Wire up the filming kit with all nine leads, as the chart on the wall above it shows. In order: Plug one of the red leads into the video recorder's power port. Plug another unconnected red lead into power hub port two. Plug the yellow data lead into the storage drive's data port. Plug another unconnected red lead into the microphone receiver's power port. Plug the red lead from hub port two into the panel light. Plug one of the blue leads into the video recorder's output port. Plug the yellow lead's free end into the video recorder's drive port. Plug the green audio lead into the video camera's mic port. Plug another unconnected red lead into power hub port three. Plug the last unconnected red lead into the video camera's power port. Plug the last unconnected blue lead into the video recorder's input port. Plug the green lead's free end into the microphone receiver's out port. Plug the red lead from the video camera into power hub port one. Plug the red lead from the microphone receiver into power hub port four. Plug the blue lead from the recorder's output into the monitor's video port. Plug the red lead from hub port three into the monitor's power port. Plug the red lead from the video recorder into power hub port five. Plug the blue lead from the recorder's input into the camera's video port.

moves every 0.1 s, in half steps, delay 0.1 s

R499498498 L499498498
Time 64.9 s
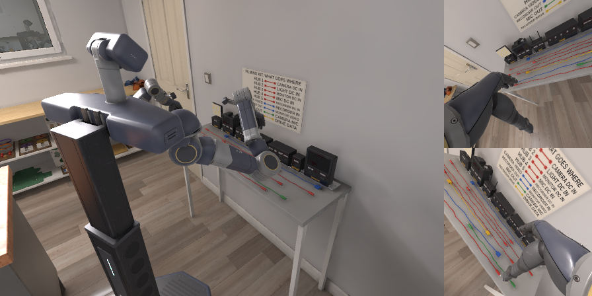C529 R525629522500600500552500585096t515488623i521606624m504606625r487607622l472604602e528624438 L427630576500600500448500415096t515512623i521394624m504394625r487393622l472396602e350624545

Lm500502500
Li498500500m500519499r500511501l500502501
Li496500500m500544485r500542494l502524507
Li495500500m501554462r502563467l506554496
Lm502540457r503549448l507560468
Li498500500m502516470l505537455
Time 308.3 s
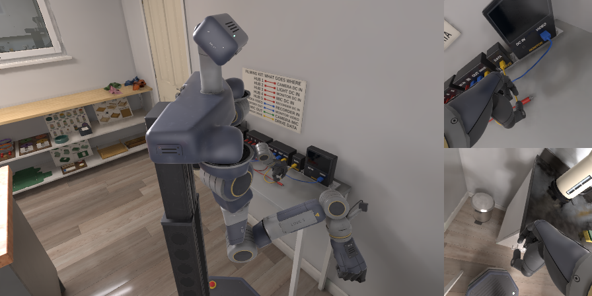C529 R581677371498597522538521410006t517532606i518562608m506543574r490540566l478539559e502657384 L563698513504600495424500435006t518468606i518438608m506456574r490460566l478461560e462644493

L496530501
L494518502e498498505
L493508505e496496508
L492502507
L491502505
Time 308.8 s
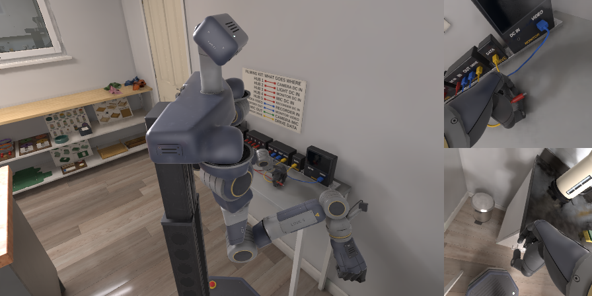C529 R581677371498597522538521410006t517532606i518562608m506543574r490540566l478539559e502658384 L563705513504600495424500435006t518468606i518438608m506456574r490460566l478461560e462645493

L494502502
L498502501
Lt500496500i501504500
Lt500495500i501505500
hold
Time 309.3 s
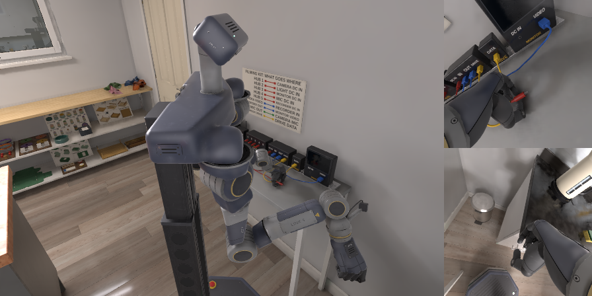C529 R581677371498597522538521410006t517532606i518562608m506543574r490540566l478539559e502657384 L562705514505600495424500434005t518467606i518439608m506456574r490460566l478461560e462644493

Lt500502500i499500500
Lt501490494i502511494m500500498r500500499l501499498
Lt503478485i505521485m500500497r500500497
L497500499t504471478i506526478m500500497l501500497
Li506526479m500500497r500500497l501500497
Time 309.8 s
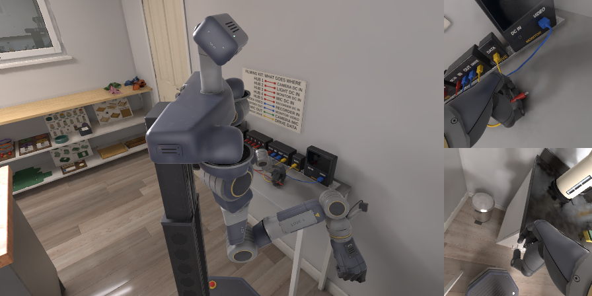C529 R581677371498597522538521410006t517532606i518562608m506543574r490540566l478539559e502657384 L562706514504600495424500434000t518463605i519443607m506456573r490460565l479460558e462644493

Lm500500497r500500497
Lm500500497r500500497l500500498
Lt505473480m500500497r500500497l500500498
hold
L504498494t505473479i507528478m500500497r500499497l500499498
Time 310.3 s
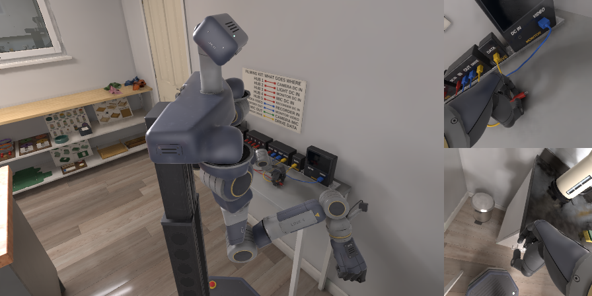C529 R581677371498597522538521410006t517532606i518562608m506543574r490540566l478539559e502657384 L562705514505600495424500435000t517461604i519442607m506456568r490460560l479461555e461644493

L511496485
L519492476i507528477m500500497l500499498
L524484472
L524464474500498500500m500499498r500499499l500499499
L528444477500496500500
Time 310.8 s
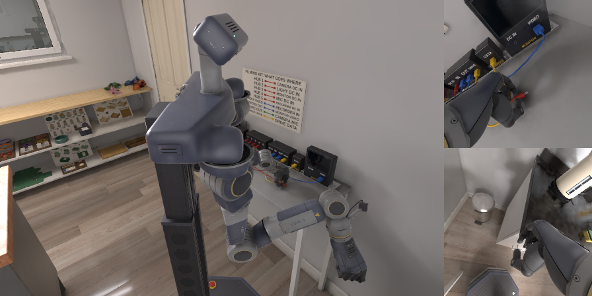C529 R581677372498597522538521410006t517532606i518562608m506543574r490540566l478539559e502657384 L566704510504600495425500434000t517461604i518442607m506456564r490459557l478459552e465647492

L543432471498484501500
L553432465497468503500r499499499
L540450474494448507500
L520472486492434507500
L506488493491428505500
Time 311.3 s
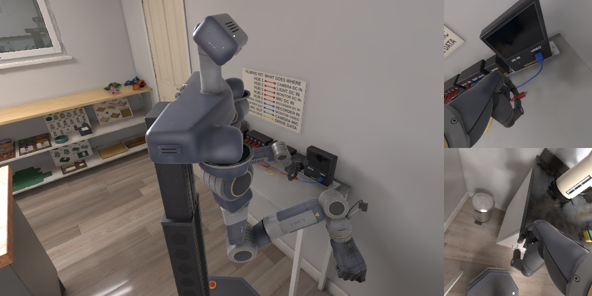C529 R581677371498597522538521410006t517532606i518562608m506543574r490540566l478539559e502657384 L577688503504600493443496418000t517461604i518442607m506455563r490458556l478458551e483655484

L499496496491428504500
L497498497488428502500
L497500497488428502500
L497500499489428500500
L499500498489428500500
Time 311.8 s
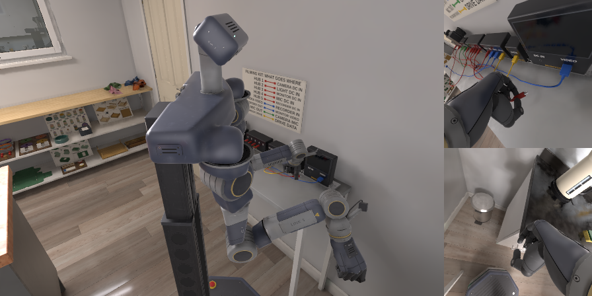C529 R581677371498597522538521410006t517532606i518562608m506543574r490540566l478539559e502658384 L578687501509599486514485402000t517461604i518442607m506455563r490458556l478458551e504659476

L499500498490432497500
L497500499492442496500
L497498499495462498500
L497498499497480499500
L497500499498490501500
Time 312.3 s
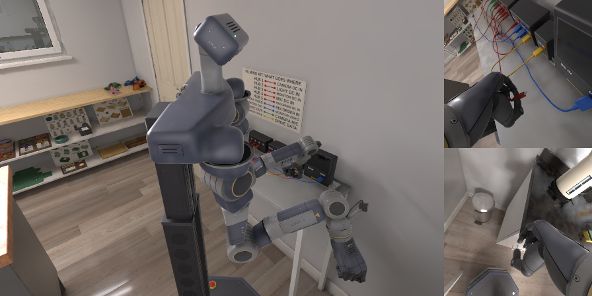C529 R581677371498597522538521410006t517532606i518562608m506543574r490540566l478539559e502658384 L579687501519597486558478421000t517461604i518442607m506455563r490458556l478458551e513658473

hold
hold
hold
hold
hold
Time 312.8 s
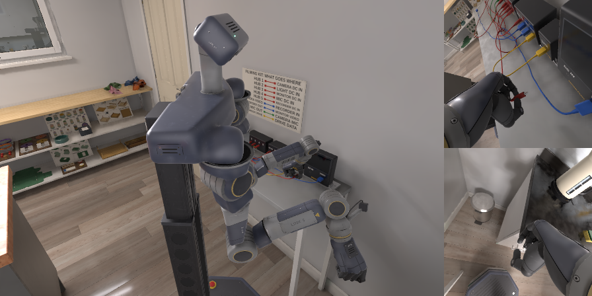C529 R581677371498597522538521410006t517532606i518562608m506543574r490540566l478539559e502658384 L578687501519597486561477424000t517461604i518442607m506455563r490458556l478458551e514658473

L506504504
L517510511499496498500
L533520520499492498500e535492485
L545528530500490500500
L551526534500490500500
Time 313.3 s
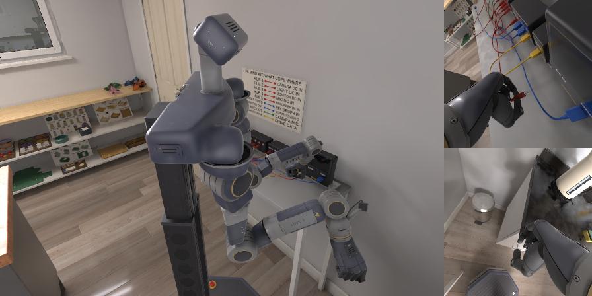C529 R581677371498597522538521410006t517532606i518562608m506543574r490540566l478539559e502657384 L584690504520597486564476427000t517461604i518442607m506455563r490458556l478458551e518657471

L552520536500492500500
L547510534
L541500530
L529498521
L518498513
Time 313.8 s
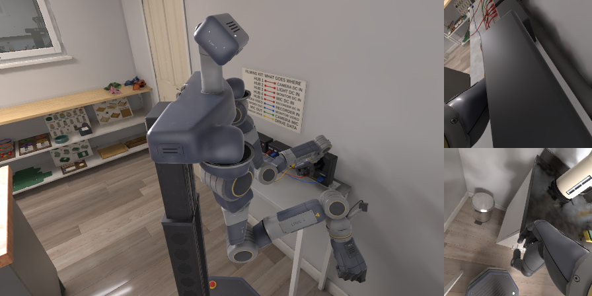C529 R581677372498597522538521410006t517532606i518562608m506543574r490540566l478539559e502657384 L597694514520597487567476430000t517461604i518442607m506455563r490458556l478458551e533652471

L512498508501498497500
L511498507502496495500
L514496508504492494500
L516496509505492496500
L519498510503496497500
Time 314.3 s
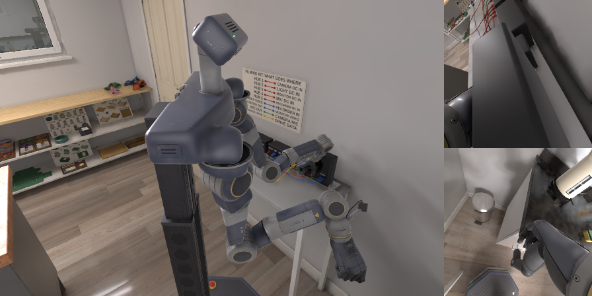C529 R581677371498597522538521410006t517532606i518562608m506543574r490540566l478539559e502657384 L599694516522597489570476432000t515460604i518441607m506455563r490458556l478458551e536651471

L519496512501498497500
L519496512
L514498510501500497500
hold
hold
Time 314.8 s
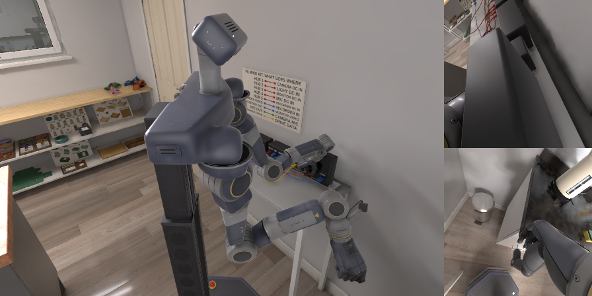C529 R581677371498597522538521410006t517532606i518562608m506543574r490540566l478539559e502657384 L601694517523597491571477434000t512459604i518440608m506455563r490458556l478458551e539650472

hold
L505498502
L500498500
L495498498
L490500497t507480486i506524484r500499500
L492500496t502492496i502510496
